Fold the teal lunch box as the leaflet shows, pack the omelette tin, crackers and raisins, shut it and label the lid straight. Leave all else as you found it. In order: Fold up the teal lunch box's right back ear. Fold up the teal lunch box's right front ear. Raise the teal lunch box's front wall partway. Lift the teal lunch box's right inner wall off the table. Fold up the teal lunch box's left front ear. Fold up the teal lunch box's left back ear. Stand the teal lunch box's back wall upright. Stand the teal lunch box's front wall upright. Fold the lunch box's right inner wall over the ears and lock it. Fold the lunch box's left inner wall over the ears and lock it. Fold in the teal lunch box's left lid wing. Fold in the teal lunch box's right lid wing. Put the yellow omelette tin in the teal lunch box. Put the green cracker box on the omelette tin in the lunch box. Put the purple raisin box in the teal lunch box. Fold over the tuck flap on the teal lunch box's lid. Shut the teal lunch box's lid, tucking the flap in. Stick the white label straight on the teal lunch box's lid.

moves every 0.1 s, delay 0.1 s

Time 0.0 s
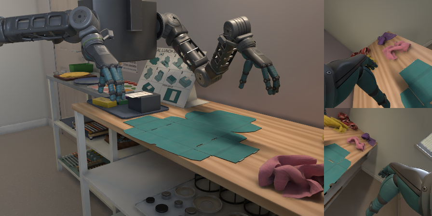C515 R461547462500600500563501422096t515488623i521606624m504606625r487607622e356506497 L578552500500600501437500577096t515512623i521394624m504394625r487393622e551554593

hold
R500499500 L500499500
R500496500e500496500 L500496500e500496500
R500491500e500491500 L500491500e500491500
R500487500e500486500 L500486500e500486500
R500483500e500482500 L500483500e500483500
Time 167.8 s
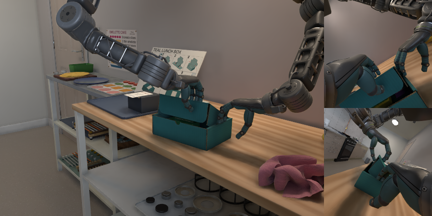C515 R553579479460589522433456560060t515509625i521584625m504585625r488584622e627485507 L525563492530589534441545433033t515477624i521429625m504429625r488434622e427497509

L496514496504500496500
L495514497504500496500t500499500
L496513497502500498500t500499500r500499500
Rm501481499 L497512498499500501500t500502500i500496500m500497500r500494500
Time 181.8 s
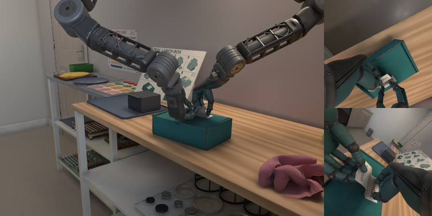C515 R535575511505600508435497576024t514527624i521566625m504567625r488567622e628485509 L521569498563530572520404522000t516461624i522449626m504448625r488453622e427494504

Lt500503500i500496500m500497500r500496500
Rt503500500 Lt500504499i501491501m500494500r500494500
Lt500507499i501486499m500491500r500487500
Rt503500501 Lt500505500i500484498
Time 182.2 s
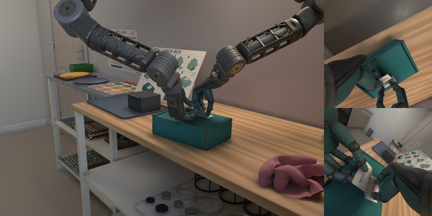C515 R535575511505600508435497576024t514527624i521566625m504567625r488567622e628485509 L521569498563530571520404522004t516465624i522448626m504444625r488448622e427494504

Lt500502500i500485497r500492500
Li499488498
Rt503500501 Lt500499500i499499501
Li499506502
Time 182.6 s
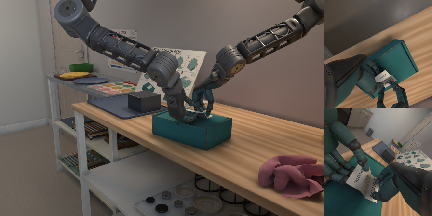C515 R535574511505600508435497576024t514528624i521566625m504567625r488567622e628485509 L521569498563530571520404522019t516468624i521431623m504439625r488438622e427494504

Lm499498501
Rt504499500
hold
L500500500
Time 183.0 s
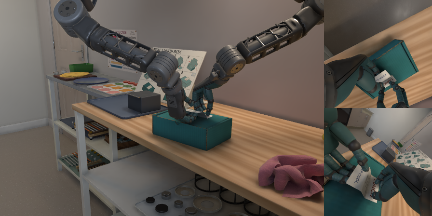C515 R535574511505600508435497576024t515527625i521566625m504567625r488567622e628485509 L521569498563530571520404522015t515468624i521437626m504438626r488438622e427494504

Lm500499500
L498500497
L493499492
L487498486
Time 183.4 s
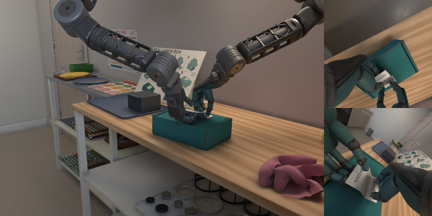C515 R535575511505599508435497576024t515527624i521566625m504567625r488567622e628485509 L521569497563530572520404522015t515468624i521438626m504438625r488438622e427494504

L484499483
L482499483
L479498484m500501500
L475496487
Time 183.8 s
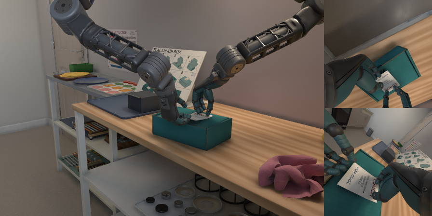C515 R536574511505599508435497576024t515527624i521566625m504567625r488567622e628485509 L515568490563529571520404522016t515468624i521438626m504437626r488438622e425492502

L472495492
R501503501498500502500t503497501i500503500m500502500r500502500 L471493496
R502500502495500506500 L471492498
R503498502492500509500 L473492500
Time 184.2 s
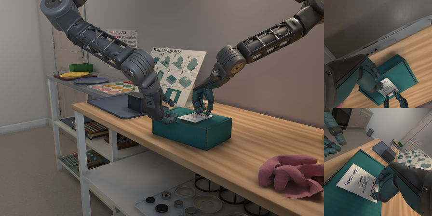C515 R536574511504600506435498576025t515527624i521568625m504567625r488568622e628484509 L503566487563530571520405522015t515468624i521438626m504438626r488438622e417489503

R503495502491500510500t502497500 L476492501
R498495498493500508500t498500499i500499500 L479494501
R490497489 L484496501
R483498482 L489497500t500513501i500488500m500487500r500487500
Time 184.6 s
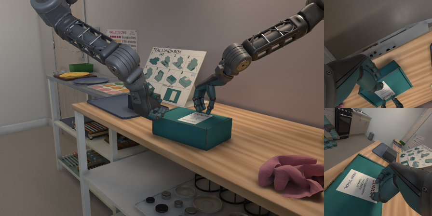C515 R535573511492600495435498576029t517525624i521569625m504568625r488569622e633481513 L494563487564530571520404522015t515468624i521438626m504438626r488438622e409485505

R481498480 Lt500524501i500476500m500478500r500480500
R486501484t499500500 Lt500526500i500475500r500475500
R493505492 Lm500484499
R498507498
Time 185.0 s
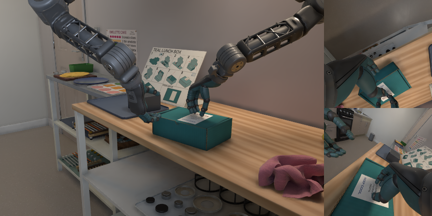C515 R529573503492600495435498576028t515525624i521568625m504568625r488569622e628484508 L492562487563530571520404522061t515491625i521414626m504418626r487415622e407484506

R500510501
R500509500
hold
R501502501t501498501i500502500m500503501r500502500
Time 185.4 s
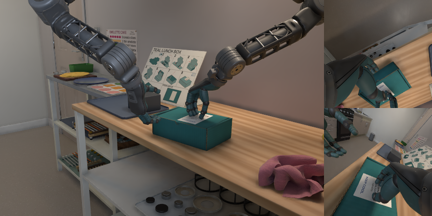C515 R528575503492600495435498576027t514525624i521568625m504568625r488569622e627485508 L492562487563529571520404522070t515496624i521411626m504411625r487411622e407484506

R501495501t501497501m500504501r500502499
R497492497
R490493489e493504497
R484497483t500500499m500499500
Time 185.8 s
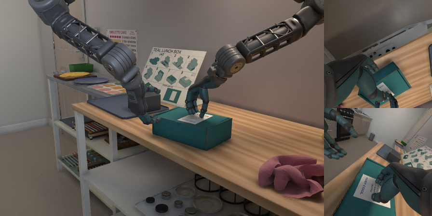C515 R528573502492600495435498576033t515523625i521570625m504571626r488571621e627485508 L492562487563529571519404522070t515496624i521411626m504411625r487411622e407484506

R482499481t500501500m500499500
R486501484
R493504492
R499507499
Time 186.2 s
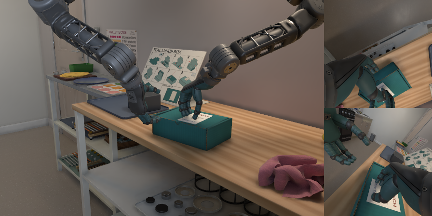C515 R521573495492600495435498576032t515523625i521570625m504570626r488571621e622488504 L492562487563530571520404522070t515496624i521411626m504411625r487411622e408484506

R501510501
R500509500
hold
hold
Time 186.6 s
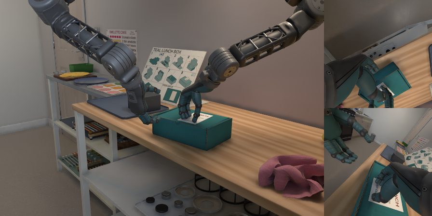C515 R521575495492600496435498576031t514523625i521570625m504570625r488571621e620489504 L492562487563529571520404522070t515496624i521411626m504411625r487411622e408484506

hold
R501495501
R502484500t501494499i500506500m500507500r500505501
R507472495500503499500t500483499i500517500m500518500r500515501
R516466488500505498500t500484500m500516500 L500500500
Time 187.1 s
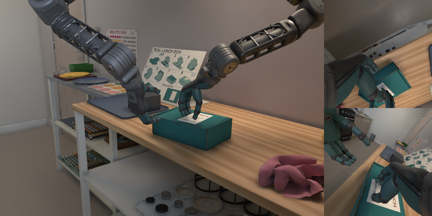C515 R522571495492600496435498576038t515521624i521573625m504574625r488574622e622488504 L492562487563529571520404522070t515496624i521411626m504411625r487411622e408484506

R526470481501506498500m500510500r500510500
R534479477501506498500e519479496
R537485475501506498500e517480498
R537487475501505498500e516481498
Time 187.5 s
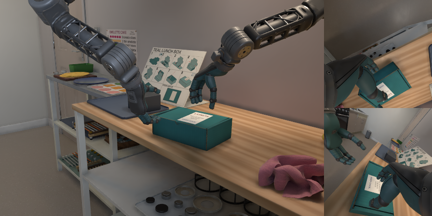C515 R533560487495600497442500581065t515507625i521587625m504587625r488587622e629479501 L492562487563529571520404522070t515496624i521411626m504411625r487411622e407484506

R535488476501505497500
R532490479501506497500
R524492483501506498500
R517495488501505498500
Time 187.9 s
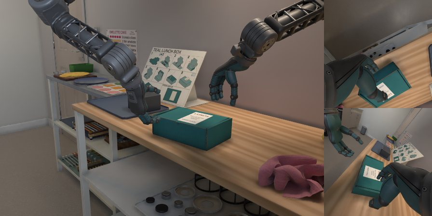C515 R548555479498600498449500586065t515506625i521587625m504587625r488587622e635472500 L492562487563529571520404522070t515496624i521411626m504411625r487411622e407484506

R509497494501503498500
R503499498
hold
hold
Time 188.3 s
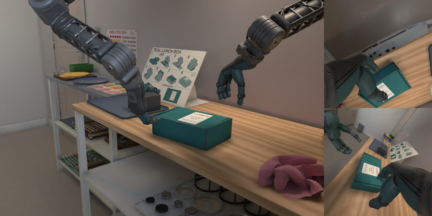C515 R551554476500600500452500588065t515506625i521587625m504587625r488587622e635470499 L492562487563529571520404522070t515496624i521411626m504411625r487411622e407484506

hold
hold
hold
hold
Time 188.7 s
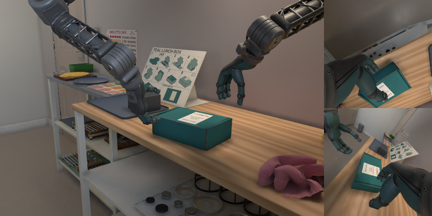C515 R551554476500600500452500588065t515506625i521587625m504587625r488587622e635470499 L492562487563529571520404522070t515496624i521411626m504411625r487411622e407484506

hold
hold
hold
hold
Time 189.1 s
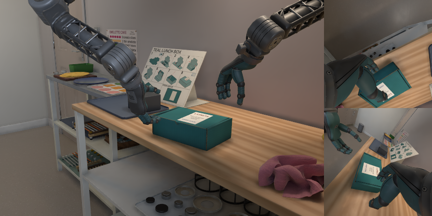C515 R551554476500600500452500588065t515506625i521587625m504587625r488587622e635470499 L492562487563529571520404522070t515496624i521411626m504411625r487411622e407484506

done
